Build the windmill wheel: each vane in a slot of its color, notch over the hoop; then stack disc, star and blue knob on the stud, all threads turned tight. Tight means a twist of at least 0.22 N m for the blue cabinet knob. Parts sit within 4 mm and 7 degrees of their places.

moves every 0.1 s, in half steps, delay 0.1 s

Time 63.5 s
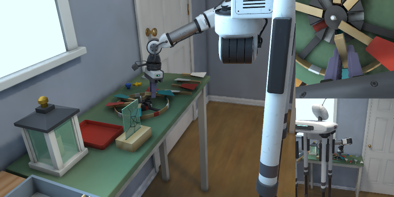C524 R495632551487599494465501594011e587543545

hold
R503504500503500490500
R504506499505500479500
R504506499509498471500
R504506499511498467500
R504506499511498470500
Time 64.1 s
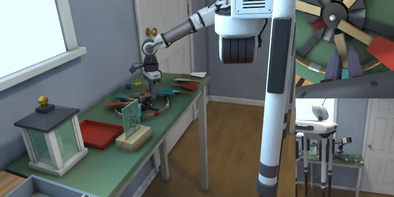C524 R496633551500600497465502594011e580540546

R503504500508500477500
R500502500505500486500
R500500500
hold
hold
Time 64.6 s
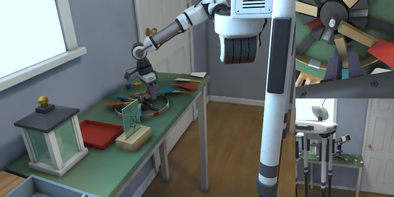C524 R496634551517598503465503594011e568537547

R502508499500498500500
R503518500
R502522499500498500500
R500520500
R502518499
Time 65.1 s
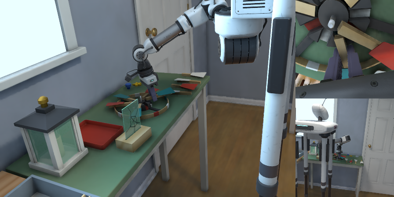C524 R497637551517598504464503593011e568539547

R502516499
R502512499
hold
hold
R502500499
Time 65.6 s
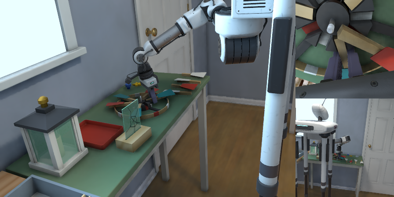C524 R497639551517598504464502593011e567540547

R502492499
R500482497
R499478498
R500486500
R500496500
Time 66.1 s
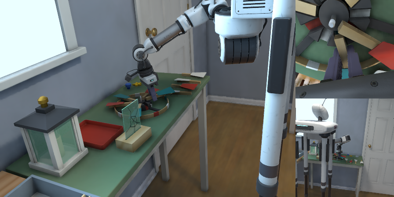C524 R497636551517598504464503593011e568538547

hold
hold
R497510500500500503500
R497518500498498504500
R500522500
R500520500
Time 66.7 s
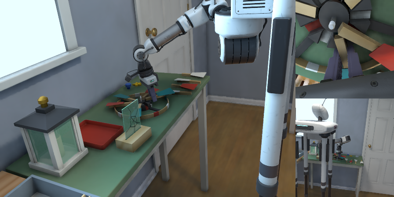C524 R497637551515599503463503593011e569539547

hold
R502506499
hold
hold
R502506499499500498513
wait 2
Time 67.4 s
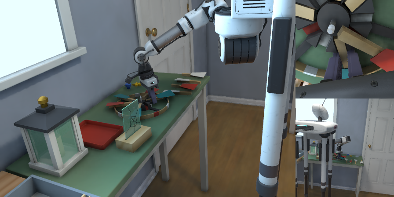C524 R496639551515599503463503593011e568541548

hold
hold
hold
R500492500
R498478501
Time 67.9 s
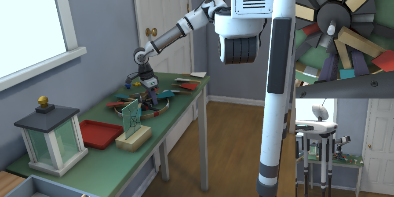C524 R497639551515599502463503593024e568541548

R496466501500506503500
R493460497499516506500
R492464496497526510500
R492474496497532512500
R492480496498534514500
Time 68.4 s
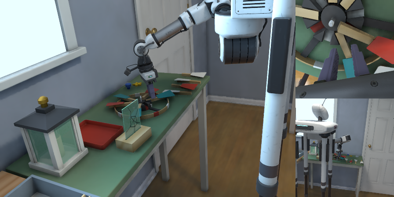C524 R495631550510600499476503597024e571537547

R492484496499534513500
R492486496499534513500
R492488499499536513500
R492488499501536514500
R493488497502534513500
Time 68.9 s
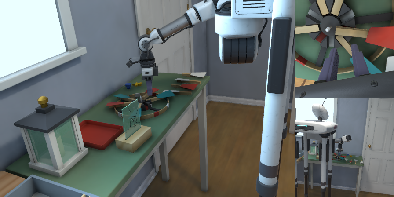C524 R493627550497600498509502600024e578535545

R493488497504534512500
R493488500504534512500
R493488500504534512500
R493488500507534513500
R493490500507534513500e511488495
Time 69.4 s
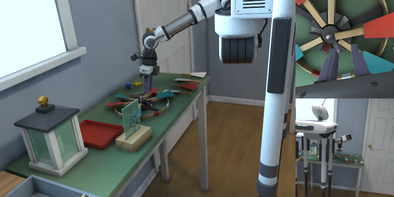C524 R491624549485599505540502592024e583531544

R493490500505536511500e510498497
R493490500507536510500e514516502
R493490500510534510500e511516502
R494492502510534510500e503502500
R496494501509534509500
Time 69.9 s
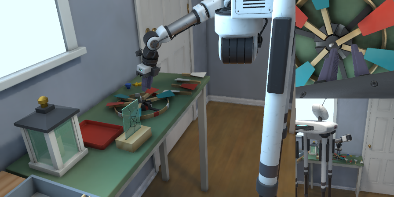C524 R489621550478596518567501574024e586532543

R494494499510534507500
R493494500513536508500
R493496500512536506500
R494498499512534506500
R496498501512534506500
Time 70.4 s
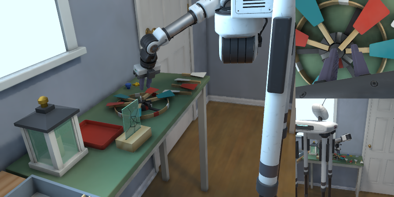C524 R487619550480592535588500548024e582530544

R494498499512536503500
R496500498512536503500
R496500498514534502500
R497500500514534502500
R494502499513536501500
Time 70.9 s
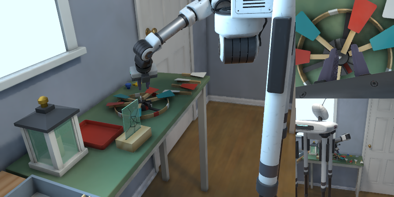C524 R486619549491586551598500518024e571531545

R496502498514536499500
R498502497513534498500
R498502497513534498500
R496504495513534498500
R496504495512532496500e436506490
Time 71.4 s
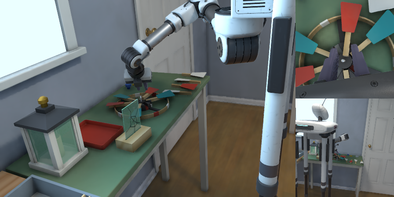C524 R485619549510578561599500484024e556535546

R496502495512530496500
R498502497509526496500e453502490
R498502497506518495500
R499500498503510498500
hold
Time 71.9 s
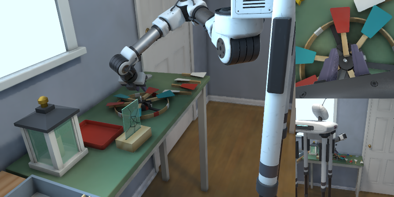C524 R484620547527572564593499462024e542536543

hold
R503508510
R505518521500502503500
R509528530498502504500
R512534533497502502500
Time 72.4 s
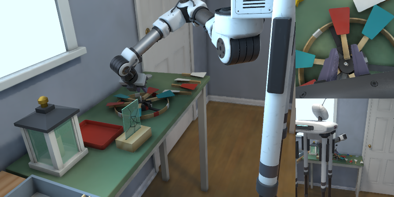C524 R485623550527573563592500461024e543537544

R512536533497500502500
R512534531498500501500
R509526523
R508518514
R503510508
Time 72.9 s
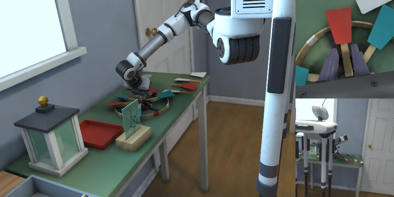C524 R488631558527574561592500460024e547542546

hold
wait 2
R500498500500500500476
hold
R500500500
hold
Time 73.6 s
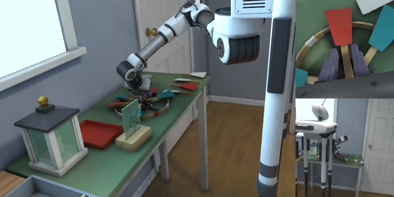C524 R488632559527574562592500460024e547542546

hold
hold
R500494500
R500482500
R504476505504504499500
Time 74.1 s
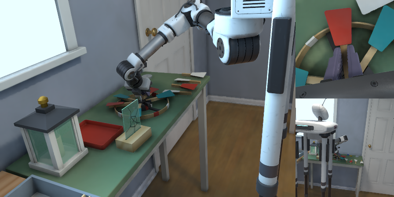C524 R488631559527574562592500460011e547542546

R510480510509512496500
R511490512511514495500
R507504507509510496500
R504510502505506496500
hold
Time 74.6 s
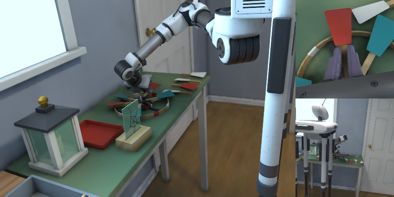C524 R490628561534569564588500453011e545541545

R501502502500500500500
hold
hold
R499506498506500498500
R497514500510500497500
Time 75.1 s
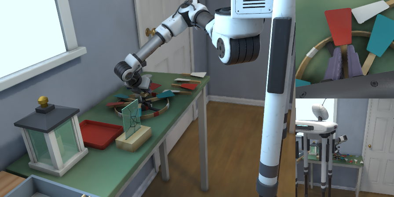C524 R491629561535568564588500452011e544542545

R497520500
R501522502
R501520502
R498516501
R499510498
